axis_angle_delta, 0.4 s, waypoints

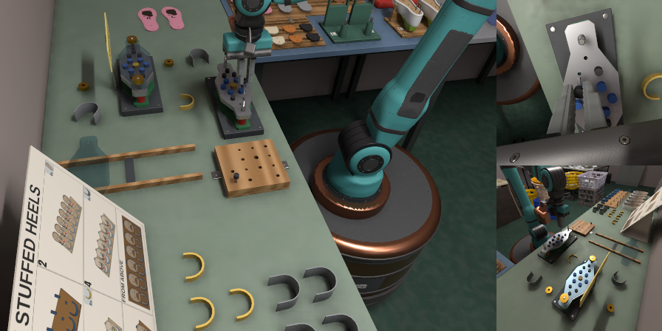R 354 -254 893, 0 0 -100, 86 -51 0, 11. Camera 1024 349 1512, -53 -44 -72, -70 72 7

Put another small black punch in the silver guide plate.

position: 0.1 0.0 -2.0; gripper: 0.8
